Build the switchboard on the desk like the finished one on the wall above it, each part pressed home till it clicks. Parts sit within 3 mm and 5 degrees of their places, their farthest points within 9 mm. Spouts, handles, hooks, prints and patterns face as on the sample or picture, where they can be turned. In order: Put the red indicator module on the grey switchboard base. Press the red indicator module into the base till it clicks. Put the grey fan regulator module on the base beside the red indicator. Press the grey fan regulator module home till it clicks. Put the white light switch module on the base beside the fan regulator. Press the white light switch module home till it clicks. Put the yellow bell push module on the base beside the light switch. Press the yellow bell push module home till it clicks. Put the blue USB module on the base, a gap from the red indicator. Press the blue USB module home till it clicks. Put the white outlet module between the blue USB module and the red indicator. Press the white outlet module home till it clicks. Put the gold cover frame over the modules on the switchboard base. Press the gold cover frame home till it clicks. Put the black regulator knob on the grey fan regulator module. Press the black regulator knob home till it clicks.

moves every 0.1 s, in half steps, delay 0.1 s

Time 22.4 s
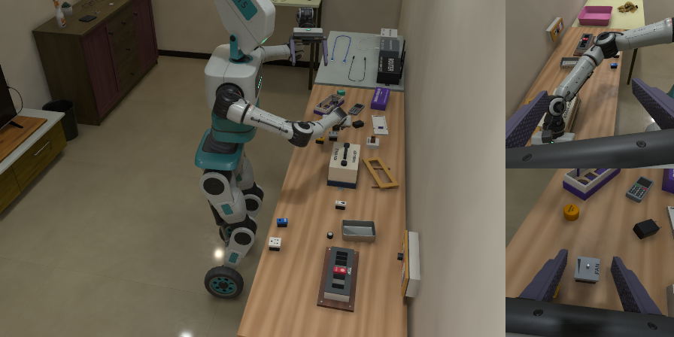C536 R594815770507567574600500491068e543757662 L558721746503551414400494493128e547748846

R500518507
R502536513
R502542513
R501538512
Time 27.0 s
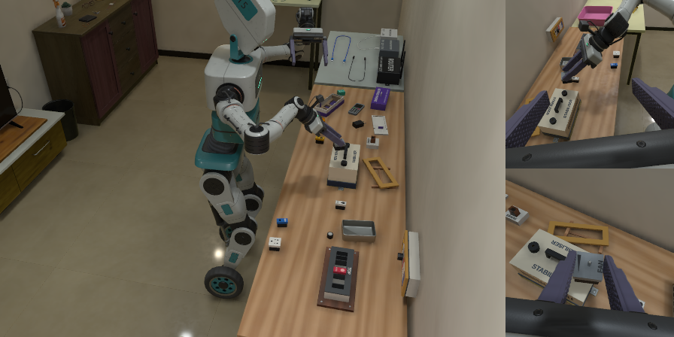C536 R587777677574567507509500400042e500728607 L558721746503551414400494493128e547748846

R491504409498538501500
R491506409498538501500
R490508407500540500500
R490512407500540500500
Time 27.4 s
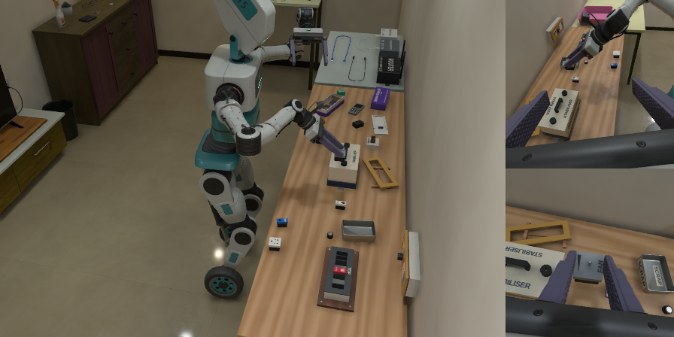C536 R585777654572567483476500403042e492729604 L558721746503551414400494493128e547748846

R493514408500538500500
R491518409498538501500
R490520407497538500500e490500497
R490522410500538500500
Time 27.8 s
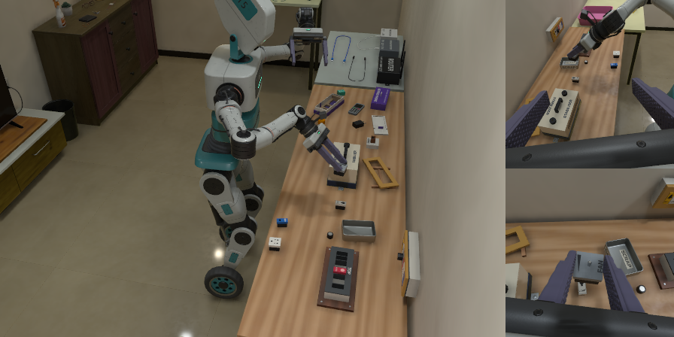C536 R583781634564567462449500414042e489730603 L558721746503551414400494493128e547748846

R490522410500538500500
R489526408500538500500
R489524408500538500500
R490522410500538500500
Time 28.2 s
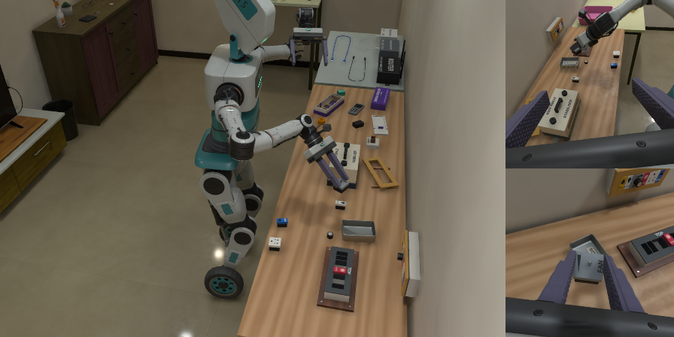C536 R580786614551567446427500432042e489732603 L558721746503551414400494493128e547748846

R490522410498538501500
R490524410498538501500e518502504
R488524411500538500500e521500504
R488522411499538498500e519502506
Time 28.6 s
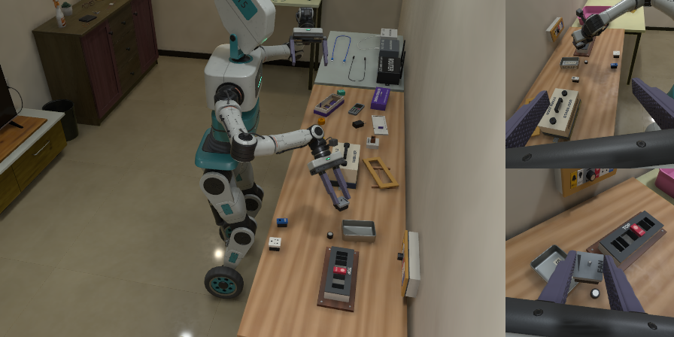C536 R578791594532567433410500456042e492732604 L558721746503551414400494493128e547748847

R488522411499538498500
R488524411500538500500
R490524410500538500500
R491524412500538500500
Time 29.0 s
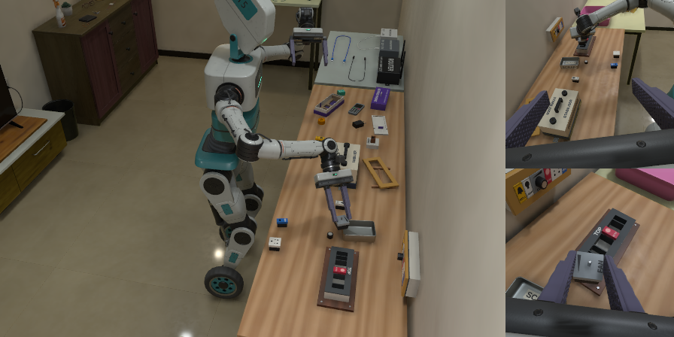C536 R576796576514567427402500481042e496734605 L558721746503551414400494493128e547748846

R489524413500536500500
R489528413499536498500
R491532419499534498500
R495536444499524498500
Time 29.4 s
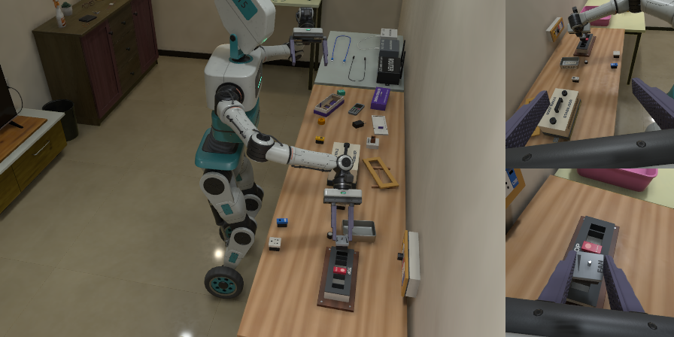C536 R573802555490567427401500513042e509738612 L558721746503551414400494493128e547748846

R497536470500512500500
R498522487498504501500
hold
hold
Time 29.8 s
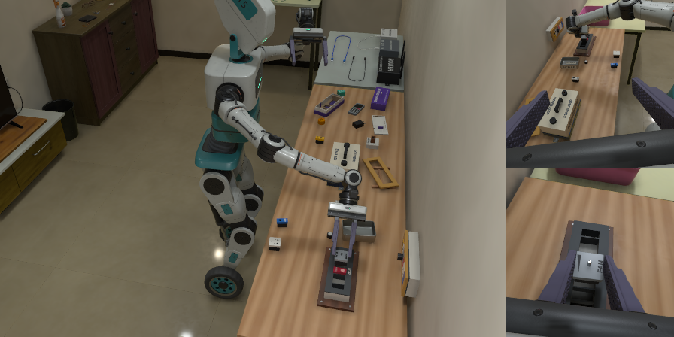C536 R572808548483567427403500522042e514742615 L558721746503551414400494493128e547748846

hold
R503514500
R504526502
R503528500
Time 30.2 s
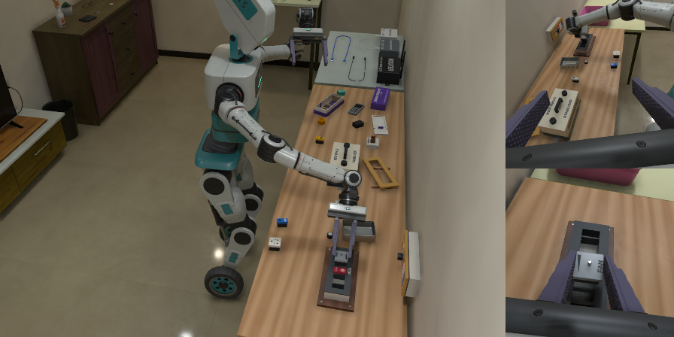C536 R572809548483567427403500522042e514742615 L558721746503551414400494493128e547748846

R500524500
R500514500
hold
hold
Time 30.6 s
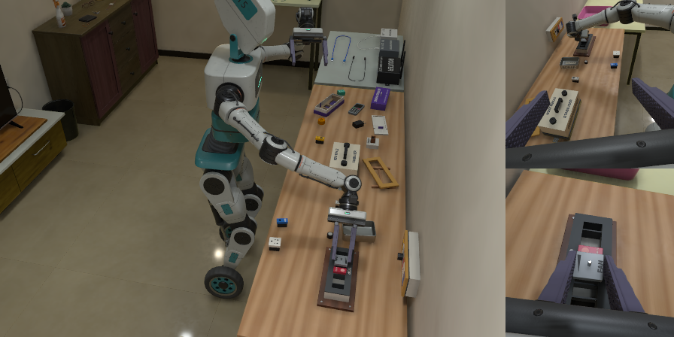C536 R573814548483567427403499522042e516745616 L558721746503551414400494493128e547748846

hold
R500512500
R500522500500502500511
R500518500
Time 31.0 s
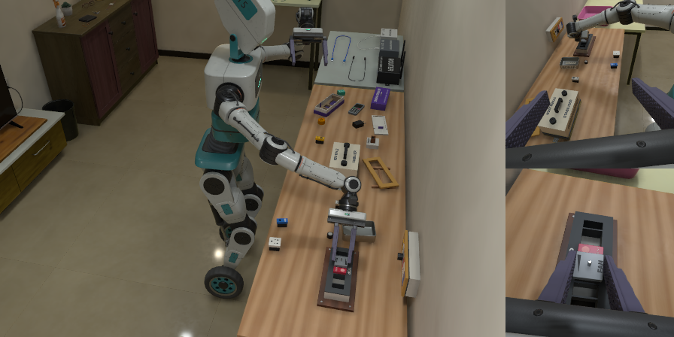C536 R573816548483567428403500522042e516745617 L558721746503551414400494493128e547748846

R501506502500500500500
hold
R500498500
R499484498
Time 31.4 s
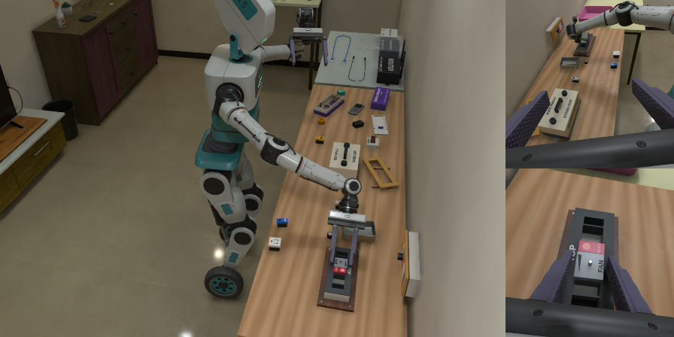C536 R573817549483567428403500523053e517746618 L558721746503551414400494493128e547748846

R499472498500500500465
R500478500
hold
hold
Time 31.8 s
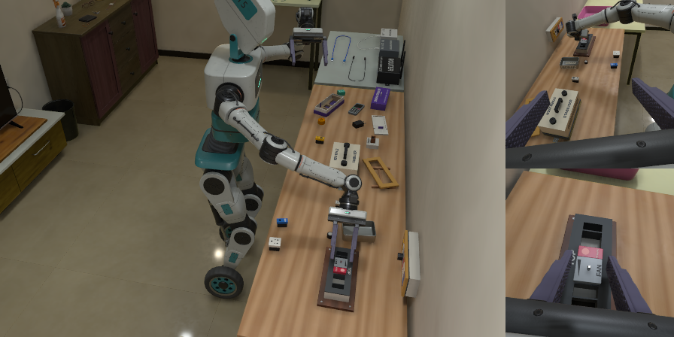C536 R573813549483567428403500523053e516744616 L558721746503551414400494493128e547748846

hold
hold
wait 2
R500502500
R500512500
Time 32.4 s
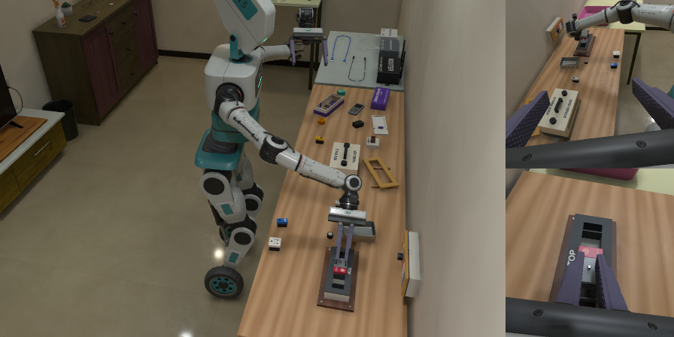C536 R573813548483567428403500523018e516744616 L558721746503551414400494493128e547748846

R498526501
R499542506
R500554510
R500558510
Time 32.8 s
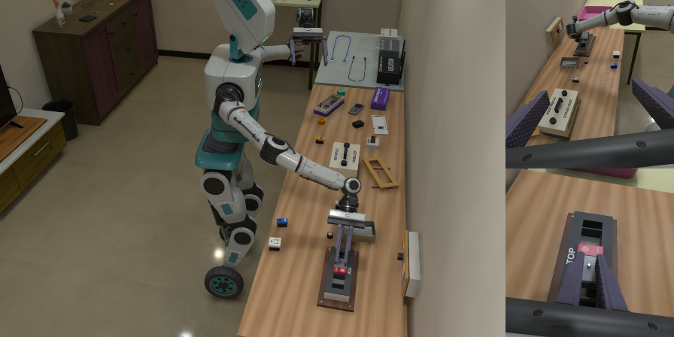C536 R573816548483565426403500523018e517746618 L558721746503551414400494493128e547748846

hold
hold
hold
R500530503
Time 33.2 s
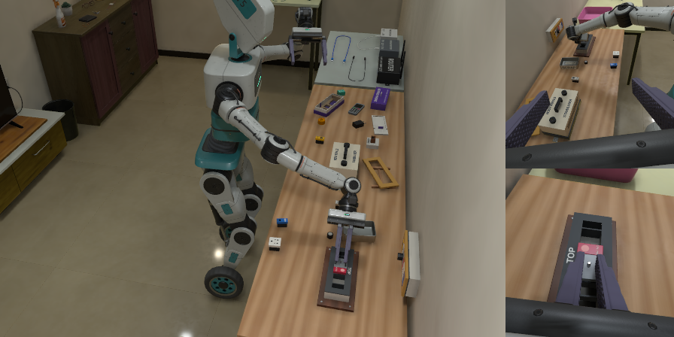C536 R573816549482563424403501523018e518748619 L557721747503550414400494493128e547748847

R500502500e484476485
R499478498509496498500
R499454508504492499540
R500440527502482499540
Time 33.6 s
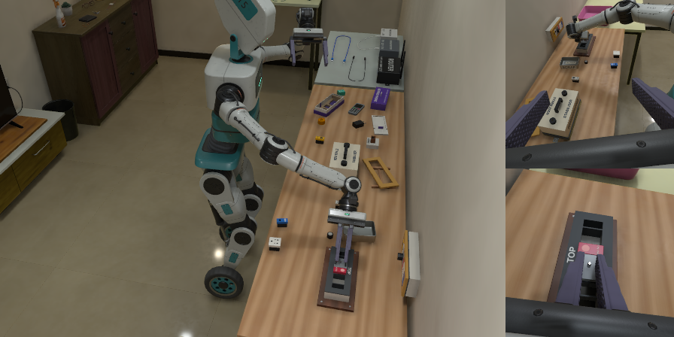C536 R573815549483566427402500522018e515744616 L558721745503551414400494493128e547748846

R503444543500472500540
R501454547497466500539
R502460549497466500500
R503464550497466500500
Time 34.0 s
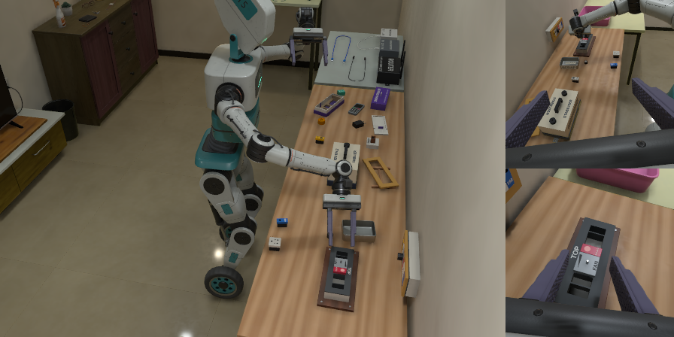C536 R573803557498565424400500503070e502737608 L558721746503551414400494494128e547748846

R503466550497466500500
R503466550497466500500
R503464550497464500500
R501466552497464500500
